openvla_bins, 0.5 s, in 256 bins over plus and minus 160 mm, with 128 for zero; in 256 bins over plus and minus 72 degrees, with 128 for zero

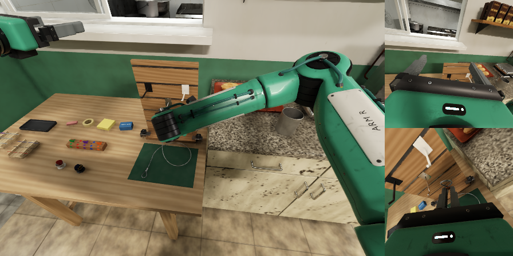R -48 -37 642, 9 -15 98, 85 53 0, 8. L -313 -239 372, 30 -61 74, 95 23 -19, 110. Camera 677, 0 -72 -69

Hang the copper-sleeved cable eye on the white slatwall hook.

131 107 125 124 135 85 0 128 128 128 128 128 128 255
